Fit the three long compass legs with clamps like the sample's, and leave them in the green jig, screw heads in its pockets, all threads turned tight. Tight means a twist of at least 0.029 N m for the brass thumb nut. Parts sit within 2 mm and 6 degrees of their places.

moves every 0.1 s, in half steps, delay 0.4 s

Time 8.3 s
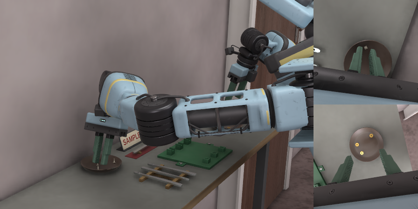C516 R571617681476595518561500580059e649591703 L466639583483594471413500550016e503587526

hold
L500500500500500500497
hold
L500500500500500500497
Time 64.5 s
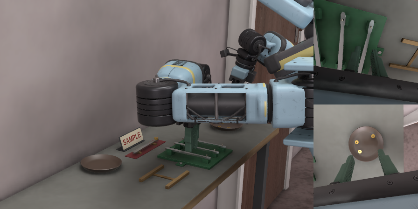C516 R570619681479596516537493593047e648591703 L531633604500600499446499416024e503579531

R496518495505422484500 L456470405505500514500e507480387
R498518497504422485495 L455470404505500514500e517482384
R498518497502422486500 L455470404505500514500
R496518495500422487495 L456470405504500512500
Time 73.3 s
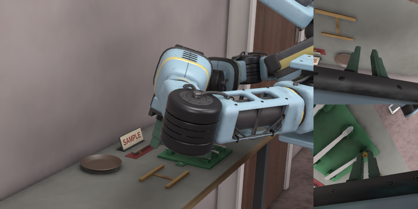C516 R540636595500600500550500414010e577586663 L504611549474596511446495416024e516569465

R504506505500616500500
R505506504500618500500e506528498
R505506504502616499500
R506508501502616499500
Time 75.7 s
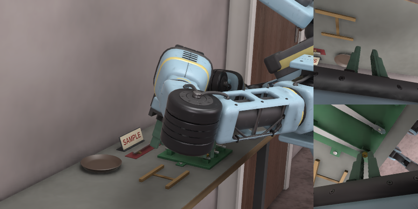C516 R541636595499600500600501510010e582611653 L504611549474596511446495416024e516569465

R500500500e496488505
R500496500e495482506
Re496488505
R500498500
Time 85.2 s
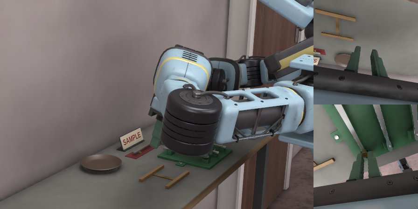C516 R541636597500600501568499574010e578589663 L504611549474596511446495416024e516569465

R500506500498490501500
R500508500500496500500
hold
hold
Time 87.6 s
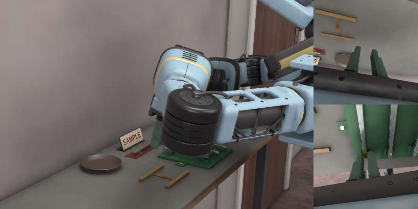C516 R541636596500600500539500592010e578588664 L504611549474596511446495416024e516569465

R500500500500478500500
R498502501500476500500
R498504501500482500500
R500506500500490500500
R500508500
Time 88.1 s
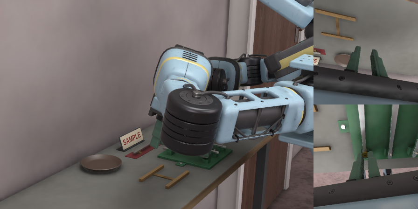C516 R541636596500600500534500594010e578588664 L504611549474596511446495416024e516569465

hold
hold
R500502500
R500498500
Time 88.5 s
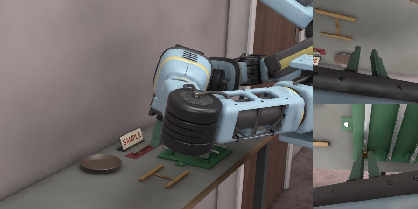C516 R541636597500600500523500597010e578587664 L504611549474596511446495416024e516569465

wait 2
R502498499
hold
R500500500
hold
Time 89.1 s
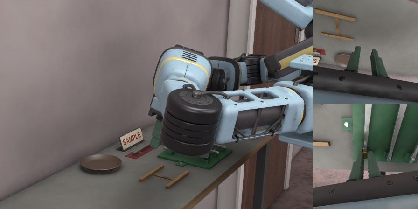C516 R541636597500600500523500597010e578587664 L504611549474596511446495416024e516569465

R500500500500498500500
R500500500500488500500
R500500500500478500500
R500502500500478500500
R500504500500482500500
R498506501500490500500
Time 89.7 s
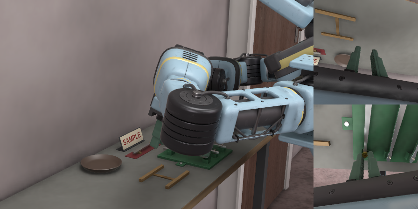C516 R541635597500600500523500597010e578587664 L504611549474596511446495416024e516569465

R498508501500496500500
hold
hold
R500502500
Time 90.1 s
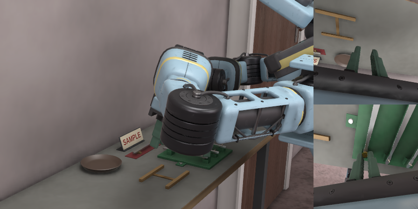C516 R541636597500600501508499600010e578587664 L504611549474596511446495416024e516569465

R500498500
hold
hold
R500498500
hold
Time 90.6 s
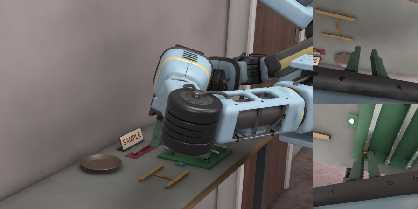C516 R541636597500600500506500600010e578587664 L504611549474596511446495416024e516569465

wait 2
R499500498500488500500
R499500498500478500500
R499502498500478500500
R500504500500482500500
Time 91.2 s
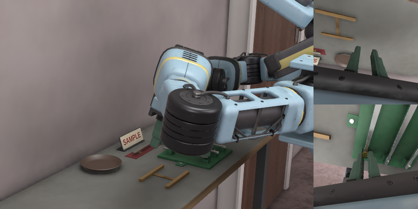C516 R541635597500600501506499600010e578586664 L504611549474596511446495416024e516569465

R500506500500488500500
R500508500
hold
hold
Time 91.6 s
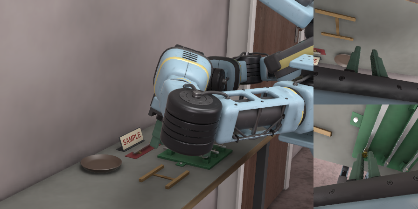C516 R541636596500600501494499600010e578586664 L504611549474596511446495416024e516569465

R500502500
R500498500
hold
hold
R500498500
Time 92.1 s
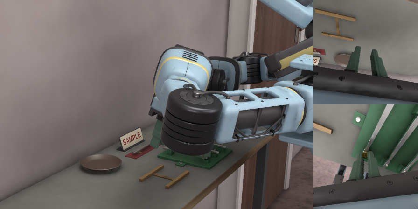C516 R541636596500600501489499599010e578586664 L504611549474596511446495416024e516569465

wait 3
R500500500500490500500
R503500500500478500500
R503502500500476500500
R500504500500482500500
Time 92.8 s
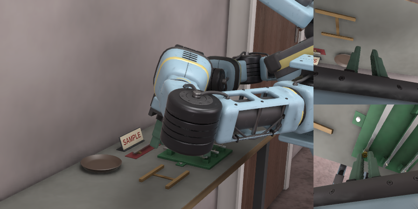C516 R541635596500600501489499599010e578586663 L504611549474596511446495416024e516569465

R500506500500490500500
R500508500
hold
hold
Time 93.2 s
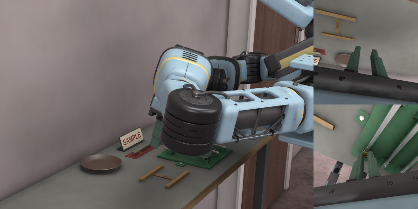C516 R541636596500600501477499597010e578586664 L504611549474596511446495416024e516569465

R500502500
R500498500
hold
hold
R500498500
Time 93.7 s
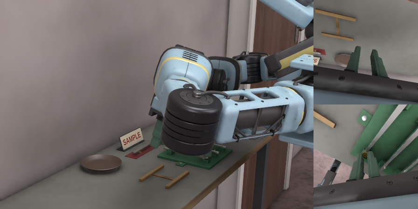C516 R541636596500600501473499596010e578586664 L504611549474596511446495416024e516569465

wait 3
R503500500500502500500
R506500501500506500500
R508500501500508500500
R508500501500510500500
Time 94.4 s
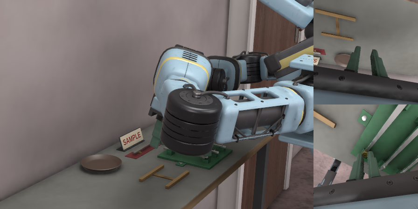C516 R541635596500600501473499596010e578585664 L504611549474596511446495416024e516569465

R506500501
hold
R500504500
R500506500
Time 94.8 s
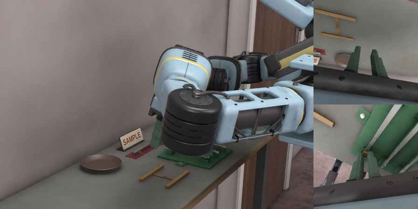C516 R542635596500600501477499597010e578586664 L504611549474596511446495416024e516569465

R500506500
R500506500
hold
hold
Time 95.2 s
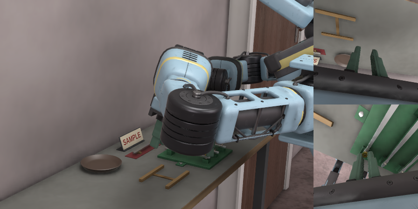C516 R542636597500600501479499598010e578586664 L504611549474596511446495416024e516569465

hold
hold
R498500501500500500510
R498500501500500500506
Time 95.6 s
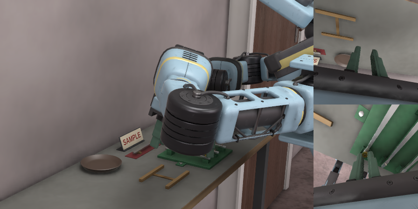C516 R543636596500600501479499598010e579586664 L504611549474596511446495416024e516569465

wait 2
R500500500500492500500
R498498501500454500500
R496496501500412500500
R496498501499392498500
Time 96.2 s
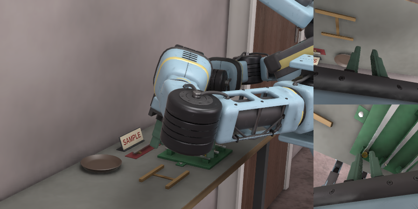C516 R542636597500600501479499598016e579586664 L504611549474596511446495416024e516569465

R496498501499386498500
R496500498500386500500
R498500497500386500500
R498500497500388500500e497482500
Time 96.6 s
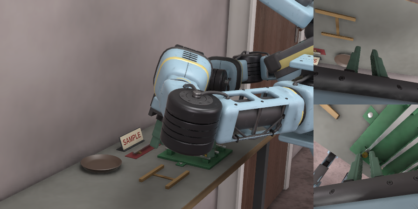C516 R542636597500600501448499585016e578585665 L504611549474596511446495416024e516569465

R499500498500388500500
R500500497500386500500
R502500499499386498500
R500500500499386498500
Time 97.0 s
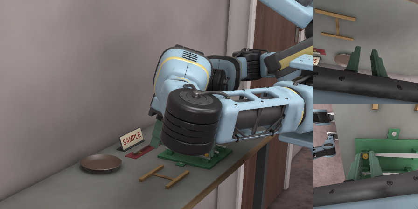C516 R541636597500600501401500517016e578582664 L504611549474596511446495416024e516569465

R498500501500386500500
R500500500500386500500
R500500500500386500500
R500500500500386500500
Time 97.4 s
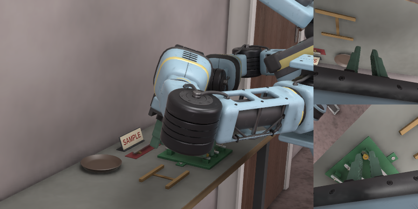C516 R541636596500600500421500438016e577580664 L504611549474596511446495416024e516569465

R500500500500388500500
R500500500500388500500
R500500500500394500500
R500500500502434499500
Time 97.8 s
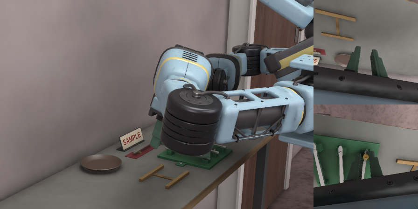C516 R541636596500600500495500400016e577578664 L504611549474596511446495416024e516569465

hold
R500500500500496500500
hold
hold
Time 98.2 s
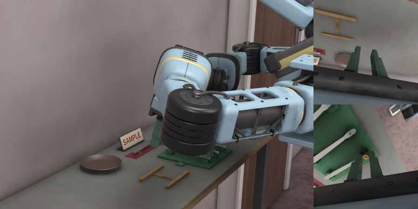C516 R541636596500600500570500428016e577577665 L504611549474596511446495416024e516569465

R500500500500500500484
hold
hold
hold
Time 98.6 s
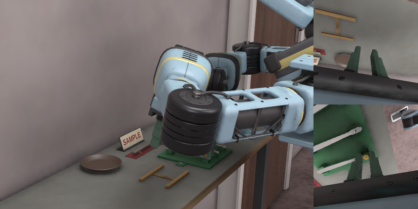C516 R541636596500600500577500436016e577577664 L504611549474596511446495416024e516569465

R500502500500508500500
R500504500500548500500
R500506500500592500500
R500506500500614500500e500504500
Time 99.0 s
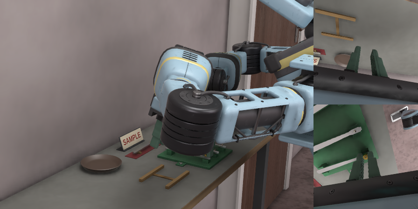C516 R541636596500600500577500437010e577577664 L504611549474596511446495416024e516569465

R500506500500614500500
R500506500500616500500
R500506500500616500500
R500506500500616500500
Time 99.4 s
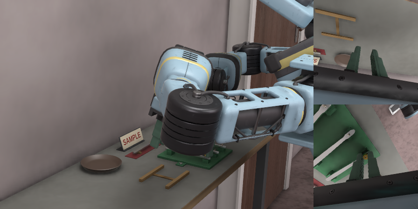C516 R541636596500600500551500414010e577578664 L504611549474596511446495416024e516569465

R500506500500616500500
R500508500500618500500
R500508500500616500500
R500508500500616500500
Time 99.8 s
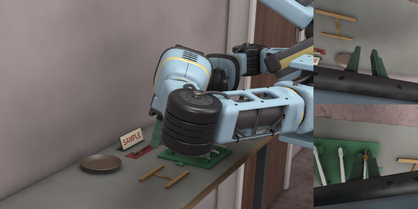C516 R541636596500600500468500405010e577579664 L504611549474596511446495416024e516569465

R500508500500616500500
R500508500500616500500
R500508500501616502500
R500508500501616502500
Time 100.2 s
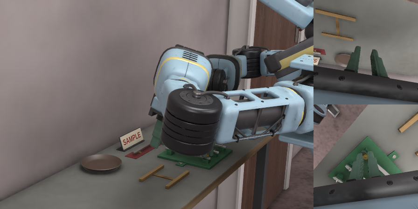C516 R541636596500600500407500462010e577581664 L504611549474596511446495416024e516569465

R500508500500616500500
R500508500500618500500
R500508500500618500500
R500508500500616500500
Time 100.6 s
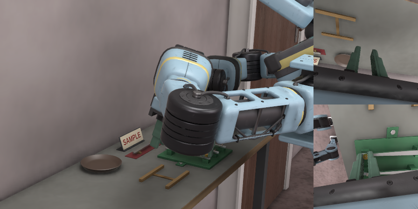C516 R541636596500600500411500546010e578583664 L504611549474596511446495416024e516569465

R500508500500616500500
R500510500500616500500
R501510502502616499500e502516496
R501510502502616499500e503516498
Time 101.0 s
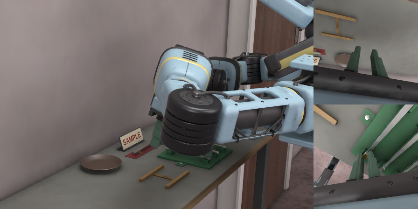C516 R541636596500600500477500597010e578587664 L504611549474596511446495416024e516569465

R501510502500616500500
R501508502500618500500
R501506502502610499500
R501506502502570499500
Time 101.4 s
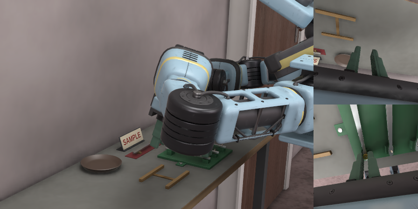C516 R541636596500600500558500581010e579590663 L504611549474596511446495416024e516569465

hold
hold
hold
R500504500500502500510
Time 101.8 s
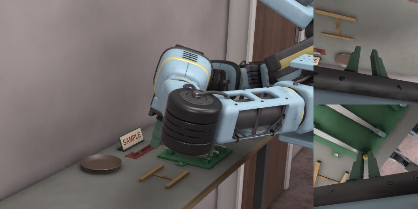C516 R541636596500600500599500511010e579594662 L504611549474596511446495416024e516569465

R500504500500502500506
hold
hold
hold
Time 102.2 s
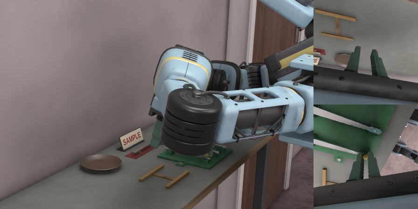C516 R541636596500600500600500499010e579594662 L504611549474596511446495416024e516569465

R500502500
R500500500500474500500
R500496500499428498500
R500494500499396498500
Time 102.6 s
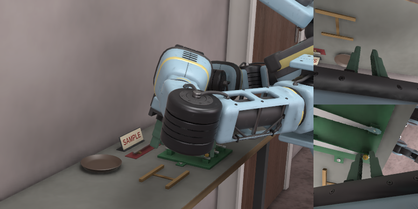C516 R541636596500600500600500499016e579594662 L504611549474596511446495416024e516569465

R500498500500386500500
R500500500500386500500
R500500500500384500500
R500500500500384500500
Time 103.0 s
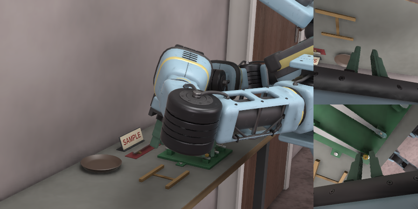C516 R541636596500600500594500533016e579593662 L504611549474596511446495416024e516569465

R500500500500386500500
R500500500499384498500
R500500500499384498500
R500500500500384500500
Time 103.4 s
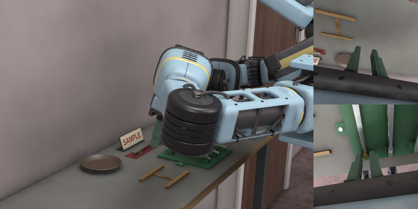C516 R541636596500600501537499593016e578589663 L504611549474596511446495416024e516569465

R500498500500384500500
R500498500500384500500
R499500498499386498500
R500500500499384498500
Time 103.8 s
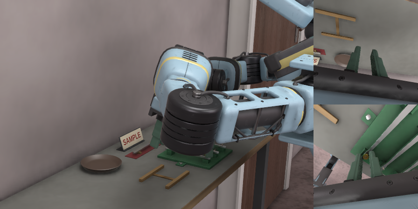C516 R541636596500600501453500588016e578586664 L504611549474596511446495416024e516569465

R500500500500386500500
R500500500500384500500
R500500500499384498500
R500500500499384498500
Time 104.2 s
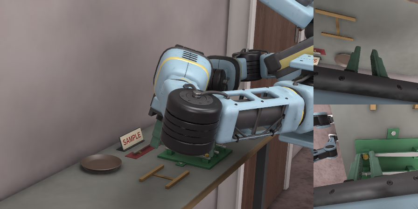C516 R541636596500600501402500522016e578583664 L504611549474596511446495416024e516569465

R500502500500384500500e498484501
R500502500500384500500
R500500500500386500500
R500500500499386498500
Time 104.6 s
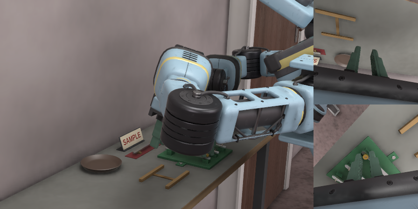C516 R541636596500600500420500441016e577581664 L504611549474596511446495416024e516569465

R500500500499384498500
R499500498500384500500
R500500500500384500500
R500500500500412500500
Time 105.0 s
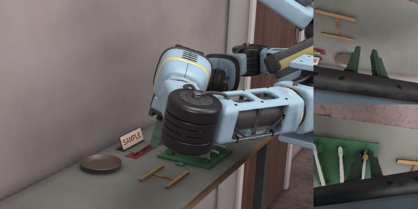C516 R541636596500600500493500400016e577579664 L504611549474596511446495416024e516569465

R500500500500456500500
hold
hold
hold
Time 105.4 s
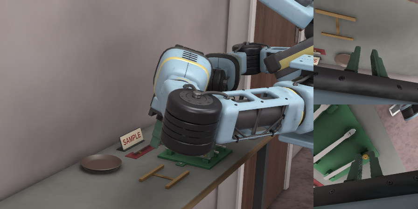C516 R541636596500600500570500428016e577577664 L504611549474596511446495416024e516569465

R500500500500500500483
hold
hold
hold
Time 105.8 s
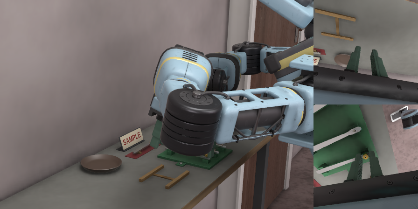C516 R541636596500600500577500436016e577577664 L504611549474596511446495416024e516569465

R500502500500526500500
R500504500500572500500
R500506500500604500500
R500506500500612500500
R500506500500616500500
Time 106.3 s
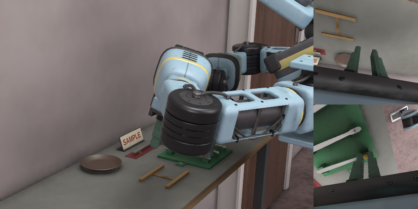C516 R541636596500600500577500436010e577577664 L504611549474596511446495416024e516569465

R500506500500618500500
R500506500500616500500e501506502
R500506500500614500500
R500506500500616500500
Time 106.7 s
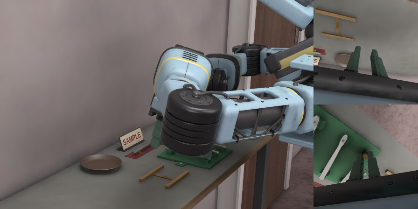C516 R541636596500600500522500402010e577579664 L504611549474596511446495416024e516569465

R500506500500616500500
R502506499500616500500
R502506499500616500500
R502506499501616502500
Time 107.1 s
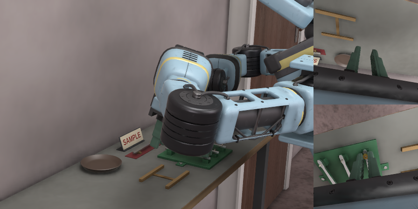C516 R541636596500600501440501420010e577580664 L504611549474596511446495416024e516569465

R502508499501616502500
R500508500498616501500
R500508500498616501500
R500508500500616500500
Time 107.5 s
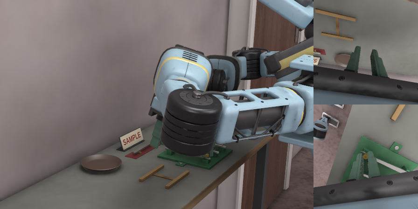C516 R541636596500600501400500494010e577582664 L504611549474596511446495416024e516569465

R500508500500616500500
R500508500500618500500
R500508500500618500500
R500508500502616499500
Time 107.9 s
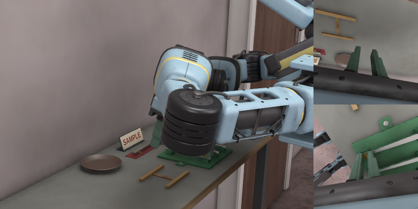C516 R541636596500600500430500572010e578585664 L504611549474596511446495416024e516569465

R500508500502616499500
R500508500500616500500
R500510500500616500500
R500508500500616500500
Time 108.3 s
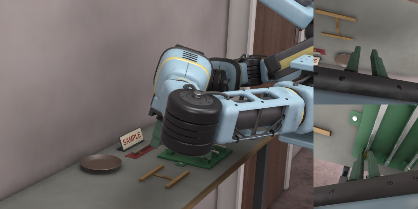C516 R541636596500600500509500600010e578588664 L504611549474596511446495416024e516569465

R501506502502616499500
R501504502502590499500
R501504502500544500500
R501504502500512500500
